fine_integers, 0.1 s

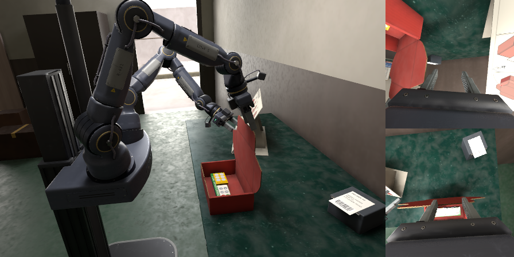R 556 -114 314, 34 0 -94, 0 -100 0, 60. L 589 150 182, 66 -56 -50, 64 77 0, 59. Base. Camera 301 -892 622, 6 93 -37, 99 -9 -6
55627,-11410,31369,30916,55,5455,6006,58855,15030,18196,7252,19914,-4233,5877,0,0,0

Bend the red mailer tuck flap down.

54940,-11400,30618,30912,35,5406,6020,58810,14996,18203,7253,19905,-4231,5877,-9,-20,6
